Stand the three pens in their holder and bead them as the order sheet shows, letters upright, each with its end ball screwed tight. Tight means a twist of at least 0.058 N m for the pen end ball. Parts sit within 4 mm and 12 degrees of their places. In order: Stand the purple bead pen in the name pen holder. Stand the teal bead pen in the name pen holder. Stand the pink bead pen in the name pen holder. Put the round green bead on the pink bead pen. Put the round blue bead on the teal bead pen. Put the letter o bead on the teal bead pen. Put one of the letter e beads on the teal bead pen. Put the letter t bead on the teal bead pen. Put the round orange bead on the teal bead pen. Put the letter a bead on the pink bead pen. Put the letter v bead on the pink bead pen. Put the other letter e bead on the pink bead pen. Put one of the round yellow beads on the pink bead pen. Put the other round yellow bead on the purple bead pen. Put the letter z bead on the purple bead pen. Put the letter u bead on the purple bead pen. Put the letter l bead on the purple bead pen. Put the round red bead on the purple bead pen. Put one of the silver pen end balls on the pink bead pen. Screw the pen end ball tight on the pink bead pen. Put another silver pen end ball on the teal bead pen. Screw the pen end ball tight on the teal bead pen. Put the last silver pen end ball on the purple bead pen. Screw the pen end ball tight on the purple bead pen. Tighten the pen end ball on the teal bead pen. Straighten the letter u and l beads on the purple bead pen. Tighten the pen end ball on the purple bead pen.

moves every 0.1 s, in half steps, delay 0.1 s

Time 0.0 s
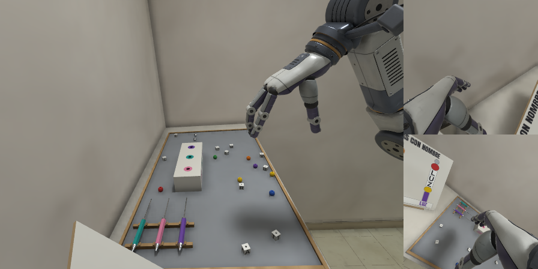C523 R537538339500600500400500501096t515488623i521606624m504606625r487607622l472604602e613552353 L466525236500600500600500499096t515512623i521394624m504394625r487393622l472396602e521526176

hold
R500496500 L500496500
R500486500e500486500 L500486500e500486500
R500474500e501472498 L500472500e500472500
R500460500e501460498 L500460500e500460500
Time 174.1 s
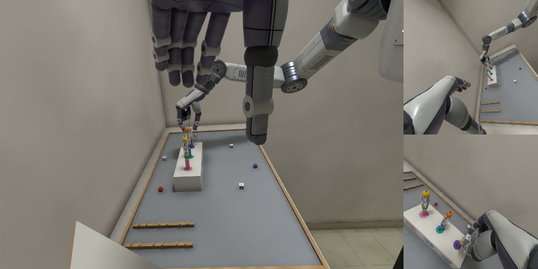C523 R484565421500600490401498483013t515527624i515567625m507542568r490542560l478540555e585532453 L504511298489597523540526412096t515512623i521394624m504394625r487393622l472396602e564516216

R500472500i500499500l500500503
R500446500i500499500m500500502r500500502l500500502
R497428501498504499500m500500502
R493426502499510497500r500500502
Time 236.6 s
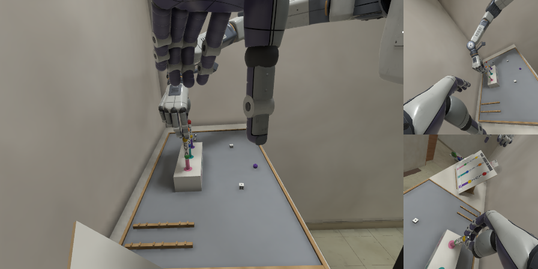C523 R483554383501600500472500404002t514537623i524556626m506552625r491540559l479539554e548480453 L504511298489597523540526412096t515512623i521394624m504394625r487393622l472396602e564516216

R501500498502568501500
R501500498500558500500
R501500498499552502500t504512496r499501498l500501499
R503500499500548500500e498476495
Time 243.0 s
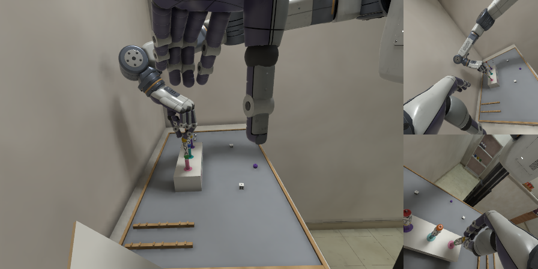C523 R483554383501600500595499469005t514535625i524555626m506555626r490540566l479539560e527486420 L504511298489597523540526412096t515512623i521394624m504394625r487393622l472396602e564516216

R499500502500604500500t502516494i498493497m500493497
R501500503500608500500i498492497r500500497l501501497e546496594
R501500503500610500500t502514495r500500497l501500497
R502500501500612500500i498491496r500500497l501500498e562484593
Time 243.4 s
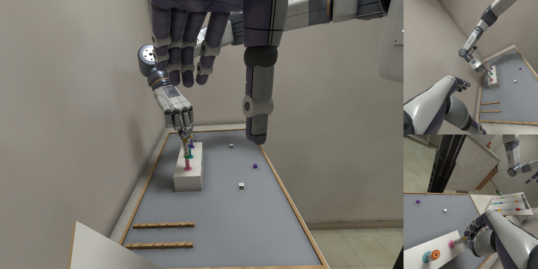C523 R483555383501600501545500411003t515537624i524556626m507554625r490540562l479540556e536485439 L504511298489597523540526412096t515512623i521394624m504394625r487393622l472396602e564515216

R503500499499610502500m499494497r500500497l500500498
R503500499499606502500
R502498501499588502500i498492497r500500497l500500498e544468548
R500498500499572502500e523448523 Le498500499
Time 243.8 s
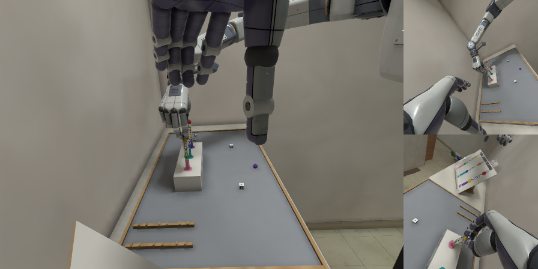C523 R483555383501600501472501404003t515537624i524555625m506554625r491540559l479540553e548480453 L504511298489597523540526412096t515512623i521394624m504394625r487393622l472396602e564515216

R499500497499566502500r500501498l500501498
R501500498500558500500
R503498499500550500500
R503500499500546500500r499501499l500501499e496466492
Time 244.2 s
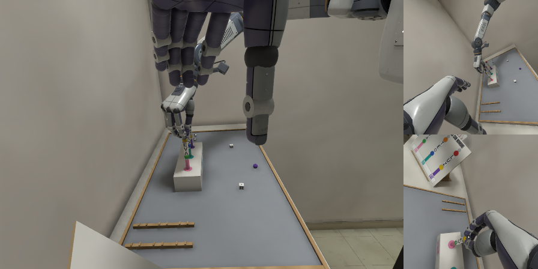C523 R483555383501600500434501425002t514537624i524555626m506553625r491541557l479540552e549468454 L504511298489597523540526412096t515512623i521394624m504394625r487393622l472396602e564516216

R501500496498546499500e503502503
R501500496500550500500e510536514
R500500500501564498500r500501499l500501500e510558514
R498500499500578500500
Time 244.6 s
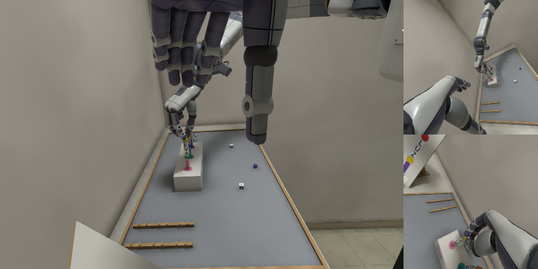C523 R484555383502600500410501456002t514537624i524555626m506554625r490542556l478541551e550474455 L504511298489597523540526412096t515512623i521394624m504394625r487393622l472396602e564515216

R498500499502592501500
R497500497502602501500e456522456
R497500497502606501500
R499500497503610499500e441518429
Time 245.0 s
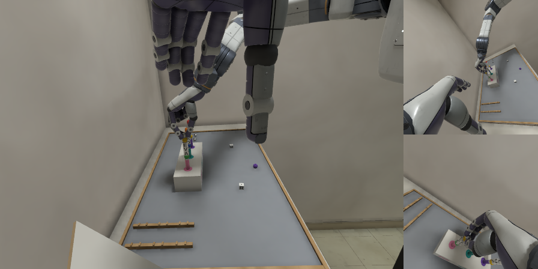C523 R483555383500600499403501526002t514537624i524555625m506554625r490542556l478542551e542480448 L504511298489597523540526412096t515512623i521394624m504394625r487393622l472396602e564515216

R498500499503610499500
R498500499503610499500e447524419
R498500499503610497500
R498500499501608496500e464526425
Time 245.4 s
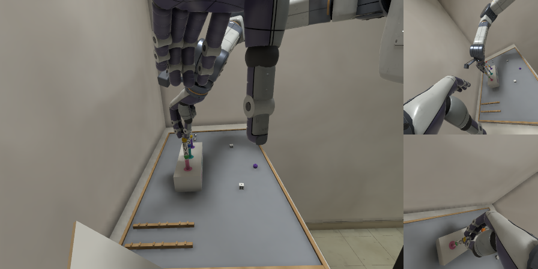C523 R483555383499600499453500588003t512537624i524554625m506556626r490542556l478542551e532485431 L504511298489597523540526412096t515512623i521394624m504394625r487393622l472396602e564516216

R501502498501608496500m500492496r500501500e469498429
R503502499501608496500i499495498m500491495e466470424
R503500499501582496500e478466445
R501498498501538498500
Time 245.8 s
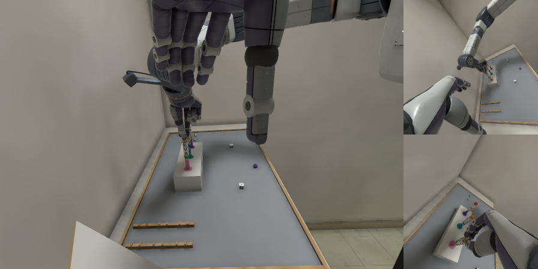C523 R483555382500600500523500597002t511537624i524552625m507557626r490543556l478542551e526482418 L504511298489597523540526412096t515512623i521394624m504394625r487393622l472396602e564515216

Rt507514496i499496499m499489495
R500500500
hold
Rt507513496
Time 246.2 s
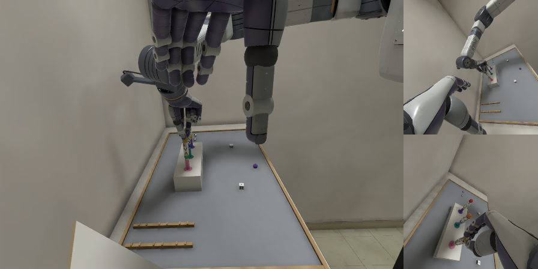C523 R483555382500600500527500596002t511538624i524552625m507557626r490543556l478542551e525482417 L504511298489597523540526412096t515512623i521394624m504394625r487393622l472396602e564515216

Rt504506498i499498499m499495498
R498502499500496500500t500499500i500501500m499500500e500490500
R498502499498470499500t500497500i500502500m500502500e500470504 Le500504500
R499500497498432499500t500496500i500505500m501504500
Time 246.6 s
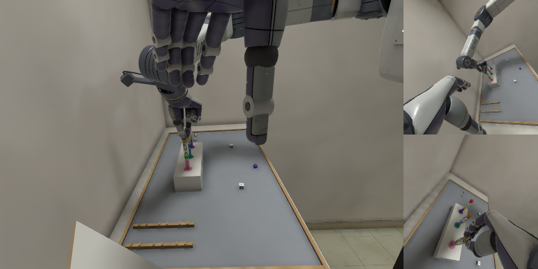C523 R482555382500600500518500598005t511536624i524554625m507559626r490543556l478542551e525479417 L504511298489597523540526412096t515512623i521394624m504394625r487393622l472396602e564516216

R502500501500408500500t502492500i501511500m500508499r500498502l500499502e513464539
R504500501500402500500t503494500i500511500r500498504l500499503
R504500501500402500500i499507500m499503499r500497504l501498505
R502500501498402499500t502499500i499502500m499500500r500499506l500499503
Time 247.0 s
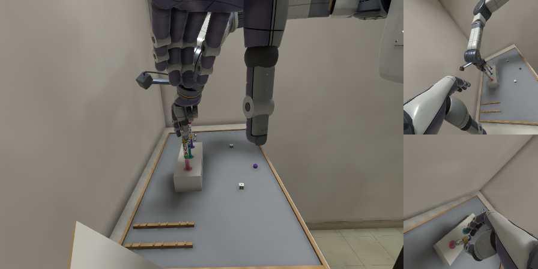C523 R483555382501600500449500586021t513529624i524565625m507566625r490541560l478541554e529472427 L504511298489597523540526412096t515512623i521394624m504394625r487393622l472396602e564516216

R502500501497402501500l501498503
R502500501497402501500m500499500r500500504l501498503e546482572
R502500501499404502500m500499500l501499503
R502500501498404499500r500500502
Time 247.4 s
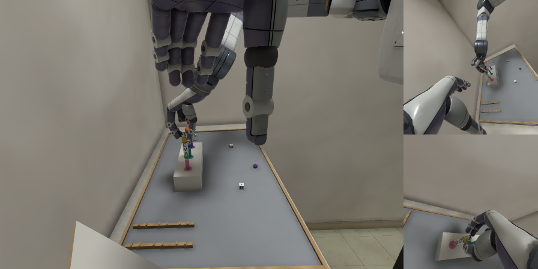C523 R483555382501600500405501530021t514529624i524565625m506565625r490540565l479538558e538469442 L504511298489597523540526412096t515512623i521394624m504394625r487393622l472396602e564516216

R501500503498402499500
R499500504497402501500m500499500l500500501e540482542
R499500504497420501500t501504500i500496500m500495500
R497498501497448501500
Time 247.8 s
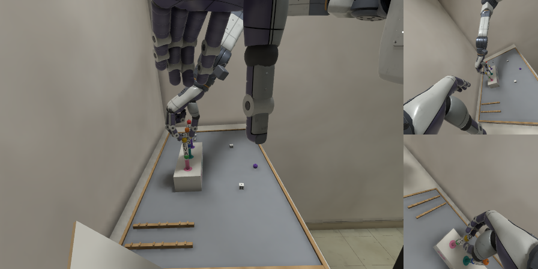C523 R484555382501600500408501462019t514530624i524564625m506563625r490540566l479539559e546465451 L504511298489597523540526412096t515512623i521394624m504394625r487393622l472396602e564515216

R497500501498464499500i500496500m500495500
R497498501498468499500t500503500i500496500m500495500
R500500500498468499500t500503500i500496500m500495500e489460477
R499500502500468500500t500503500i500496500m500495500e491466479
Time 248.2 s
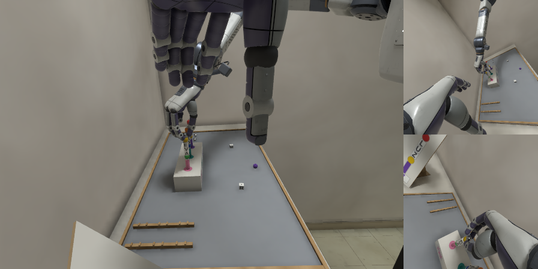C523 R484555382501600499421501439009t515534624i524558625m506557625r490540566l479539560e546459448 L504511298489597523540526412096t515512623i521394624m504394625r487393622l472396602e564516216

R497498501500476500500t500499500i500496500m500500499
R497500501500490500500i500496500m500501499
Ri500495500
Rt500501500i500497500
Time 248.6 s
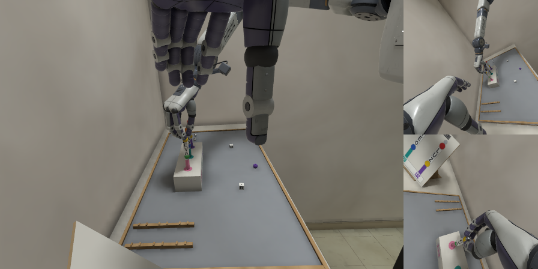C523 R483555383501600500428501431008t515532624i524554626m506557625r490540566l479539560e545457447 L504511298489597523540526412096t515512623i521394624m504394625r487393622l472396602e564516216

Rt500507498i499498498m500497499r500500499l500501499
Rt501510497i498498498m500496498r500500497l501500497
R502500501500508500500t501507498i499499499m500497499
R503500499500520500500t501507498i499497499m499497499r500500497l501500497e503500503
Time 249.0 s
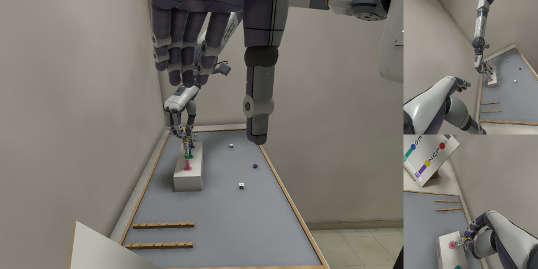C523 R483555383501600500426501433005t515535623i523554625m507556624r490540564l479539557e545456447 L504511298489597523540526412096t515512623i521394624m504394625r487393622l472396602e564516216

R501500496500530500500t501509498i499495499m499496499r500500497l501500497e509530521
R501500498500536500500i499495498m500495498r500500497e517554534
R500500500500542500500r500500497l500500498e516566532
R497500501500546500500m500494497r500500497l500500498e511562521
